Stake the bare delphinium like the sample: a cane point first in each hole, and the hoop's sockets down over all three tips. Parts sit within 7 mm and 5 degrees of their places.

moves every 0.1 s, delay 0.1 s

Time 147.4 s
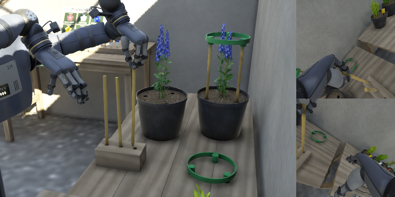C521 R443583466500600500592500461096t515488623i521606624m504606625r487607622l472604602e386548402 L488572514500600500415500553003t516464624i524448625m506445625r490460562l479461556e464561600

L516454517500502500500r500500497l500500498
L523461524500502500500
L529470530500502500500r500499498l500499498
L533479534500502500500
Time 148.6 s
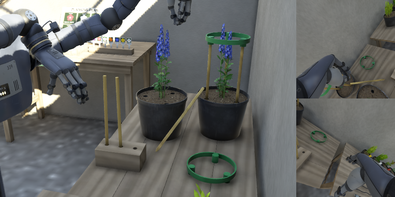C521 R443583466500600500592500461096t515488623i521606624m504606625r487607622l472604602e386548402 L528545555499600499421500561000t515461624i524449625m506449625r491460565l479461559e461551602

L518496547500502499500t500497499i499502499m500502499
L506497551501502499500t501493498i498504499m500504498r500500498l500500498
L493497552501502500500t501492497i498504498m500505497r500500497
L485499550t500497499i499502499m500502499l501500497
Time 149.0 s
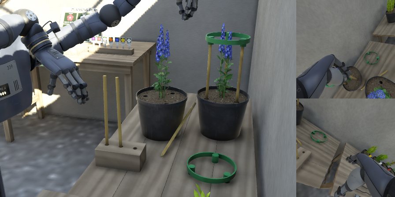C521 R443583466500600500592500462096t515488623i521606624m504606625r487607622l472604602e386548402 L533544578500600500423500564000t515459624i523450625m506450625r491460565l479461558e459547603

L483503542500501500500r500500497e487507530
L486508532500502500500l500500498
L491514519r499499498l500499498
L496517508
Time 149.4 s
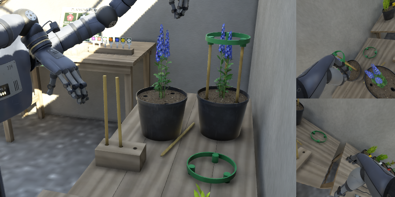C521 R443583466500600500592500462096t515488623i521606624m504606625r487607622l472604602e386548402 L528547592500600500424500566000t515459624i523450625m506450625r490460562l479461556e454552615

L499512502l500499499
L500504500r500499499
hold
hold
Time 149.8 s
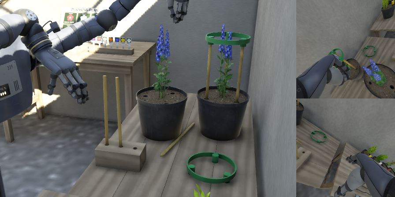C521 R443583466500600500592500461096t515488623i521606624m504606625r487607622l472604602e386548402 L528550593500600500424500565000t515459624i523450625m506450625r490459561l479460555e454554617

L498485497t500498499i500501500m500500499
L494472493500501500500t500505500i501493501m500493500r500500502l500500502
L482474479500503499500t500512501i501486501m500490500l501502503
L471485465500505500500t500515501i501484501m500485501l500502503
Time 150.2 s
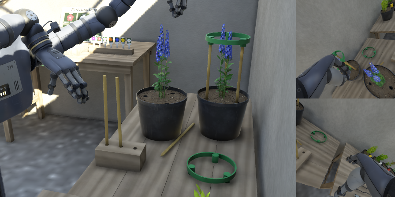C521 R443583466500600500592500462096t515488623i521606624m504606625r487607622l472604602e386548403 L524542589500600500426501567004t515463624i524444626m506445625r490459562l479460556e454550614

L467499459500505500500i500487500m500487501r500500502l500501503
L467509458500505500500i499494499r500500502e497515514
L469519458500506501500m500497500r500500502e496516514
L470524457500506501500r500500502
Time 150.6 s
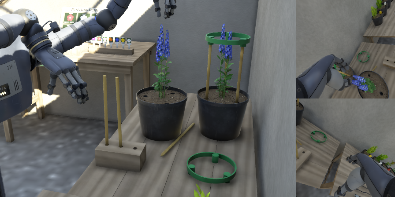C521 R443583466500600500592500462096t515488623i521606624m504606625r487607622l472604602e386548402 L512543573501600500431500572027t515474625i524432626m506432626r490459564l478461559e453554617

L472526457500506501500
L472526457499505501500r500501501
L472526457499505501500r500501501
L472526458499505500500
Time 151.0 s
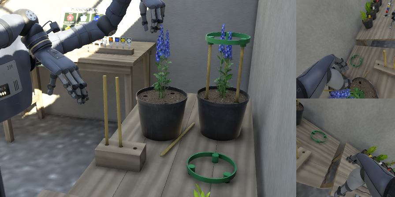C521 R443583466500600500592500462096t515488623i521606624m504606625r487607622l472604602e386548402 L499554555500600501437500577027t515475625i523432625m506432625r490459566l478461559e453561620

L472526458500506500500e503506498
L473526459500506501500
L473526458500505501500
L473526458499505500500
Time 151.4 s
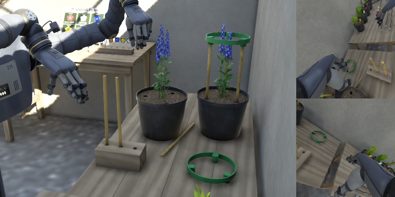C521 R443583466500600500592500461096t515488623i521606624m504606625r487607622l472604602e386548402 L487565537500600501443499582028t515475625i523432625m506432625r490460566l478461559e455563619

L473525459499505500500
L474523462500505500500
L480519470500504500500e508499486
L486512479499503500500e505499491
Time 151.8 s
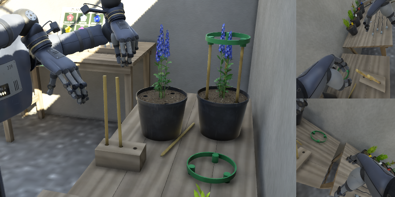C521 R443583466500600500592500461096t515488623i521606624m504606625r487607622l472604602e386548403 L476576520501600501449500586028t515475625i523432625m506432625r490460566l478461559e460566612

L493506490
hold
hold
hold
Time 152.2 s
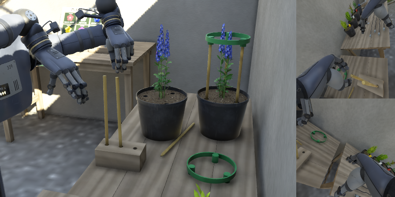C521 R443583466500600500592500462096t515488623i521606624m504606625r487607622l472604602e386548402 L474578516501600500451500587028t515475625i523432625m506432625r490460566l478461559e461565610

L500506500500500501500
L499514500t500494500i500504500m500504500
L499521501t500493500m500505500
L500524501i500504500m500505500
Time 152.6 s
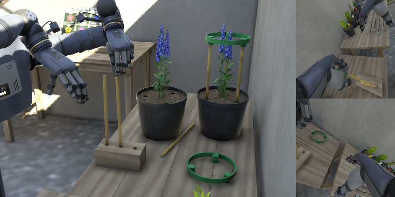C521 R443583466500600500592500462096t515488623i521606624m504606625r487607622l472604602e386548402 L473582516500600500451500587023t515472625i523434625m506434625r490460566l478461559e461567610

L500522500t500494500i500505500m500505500
L500517500t500494500m500505500
L500510500i500505500m500505500
L500505500t500494500i500505500m500505500
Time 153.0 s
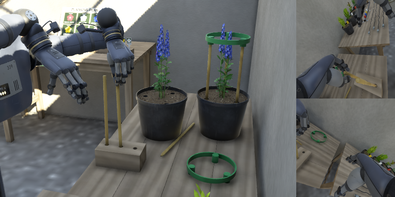C521 R443583466500600500592500462096t515488623i521606624m504606625r487607622l472604602e386548402 L473591516500600500451500587008t515464625i523440625m506441625r490460566l478461559e460572613

Lt500494500i500505500m500505500
Lt500498499i500501500m500501500
Lt501494497i500502498m500502498r500500499
Lt501490496i499504498m500503498r500500497l501500497
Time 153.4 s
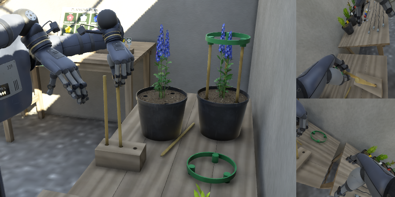C521 R443583466500600500592500461096t515488623i521606624m504606625r487607622l472604602e386548402 L473591516500600500451500587005t515463625i524442626m506443626r490460566l478461559e460572613

L500498500
L499485500500499500500r500500497
L499468500m500503498r500500497l501499497
L500454500500498500500i499505498r500500497
